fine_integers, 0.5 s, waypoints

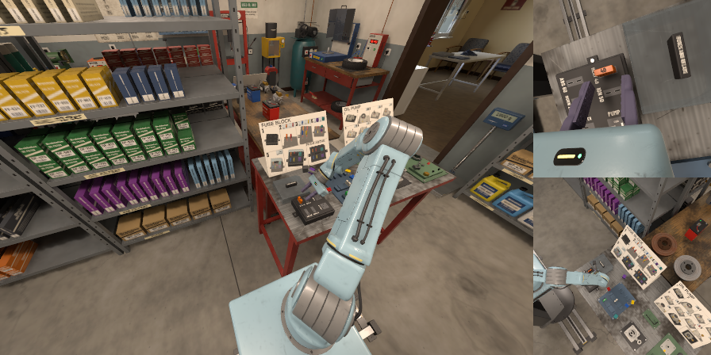R 466 -219 963, 9 68 -72, 99 -11 2, 40. Base. Camera 16 154 1581, 67 -27 -69, -38 -93 0
46610,-21876,96291,-18821,-17050,-7744,3996,0,0,0

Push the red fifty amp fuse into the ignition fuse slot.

47518,-25875,97247,-26083,-16355,-3654,3496,1,-26,0
